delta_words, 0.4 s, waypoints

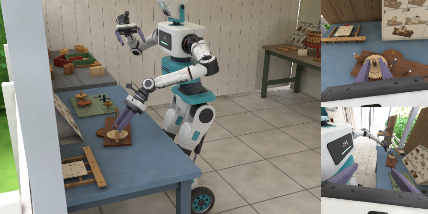R -173 449 2285, 33 41 -85, -94 5 -34, 128. L -216 731 1614, -61 71 -36, -51 0 86, 34. Base. Camera 784, 0 36 93, 100 1 0

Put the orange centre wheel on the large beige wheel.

R right 0 L left 1 up 46 away 1
